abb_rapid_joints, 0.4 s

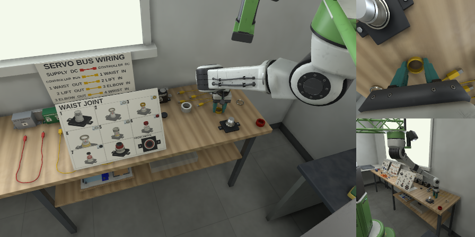R joints -63 60 108 59 -71 -61 -23, 782 208 16, -1 0 -100, -29 96 0, 41. Torso joints 535. Base. Camera -173 212 895, 67 16 -72, 27 -96 4
MoveAbsJ [-62.7,60.3,108.1,58.5,-71.2,-61.1,-22.7], vmax, fine, tool0;
g_MoveTo 40.7;
Set_torso [535.2];
Set_base [0.0,0.0,0.0];

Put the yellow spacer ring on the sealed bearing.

MoveAbsJ [-64.5,63.2,109.2,64.0,-72.0,-62.9,-25.7], vmax, fine, tool0;
g_MoveTo 30.8;
